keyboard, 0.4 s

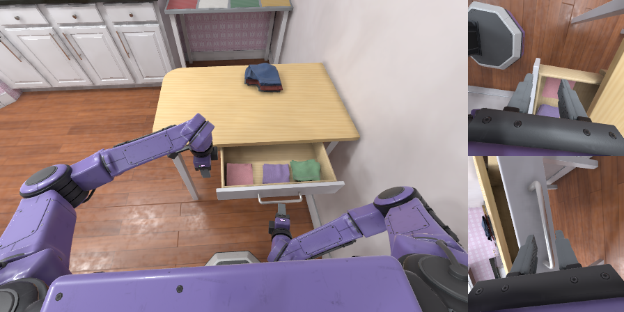R 190 771 223, 21 54 82, 4 83 -56, 32. L -98 605 326, -1 100 0, -5 0 100, 43. Base. Head -3 58. Camera 1523, 0 85 53, 100 0 0

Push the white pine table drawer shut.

R> d6 f14 w22
